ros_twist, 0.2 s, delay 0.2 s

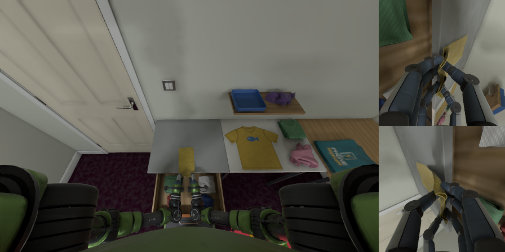R 329 -18 831, 81 15 -57, -58 -1 -82, 0, tips 0 -6 147, 12 6 148, -12 6 148. L 326 61 831, 81 -13 -57, 58 0 82, 0, tips 0 7 147, 12 -6 148, -12 -5 148. Base. Head 0 55. Camera 103 0 1760, 57 0 -82, 0 -100 0

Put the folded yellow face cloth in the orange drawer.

right_twist: {linear: {x: -0.015, y: -0.015, z: 0.112}, angular: {x: -0.01, y: 0.57, z: -0.01}}
right_gripper: {position: 0.000}
right_thumb: {thumb_x: 0.000, thumb_y: 0.000, thumb_z: 0.000}
right_index: {index_x: 0.000, index_y: 0.000, index_z: 0.000}
right_middle: {middle_x: 0.000, middle_y: 0.000, middle_z: 0.000}
left_twist: {linear: {x: -0.018, y: -0.010, z: 0.106}, angular: {x: 0.02, y: 0.59, z: 0.01}}
left_gripper: {position: 0.000}
left_thumb: {thumb_x: 0.000, thumb_y: 0.000, thumb_z: 0.000}
left_index: {index_x: 0.000, index_y: 0.000, index_z: 0.000}
left_middle: {middle_x: 0.000, middle_y: 0.000, middle_z: 0.000}
cmd_vel: {linear: {x: 0.000, y: 0.000}, angular: {z: 0.00}}
head: {pan: 0.00, tilt: 0.00}
